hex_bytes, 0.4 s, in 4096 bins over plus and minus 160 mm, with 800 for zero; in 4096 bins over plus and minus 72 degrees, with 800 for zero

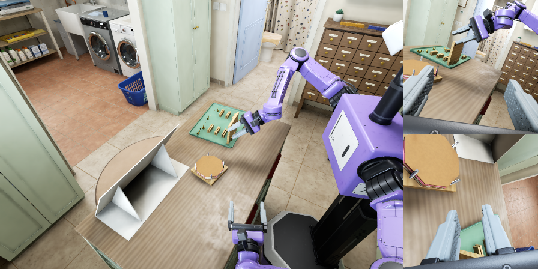R 143 700 784, -79 61 0, -57 -73 36, 31. L 154 705 403, 11 -6 99, 98 -13 -12, 94. Base. Camera 868, 0 67 74, 100 1 0

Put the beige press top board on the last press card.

4AF9246D19A78478A1A09800800800800800800000800800800
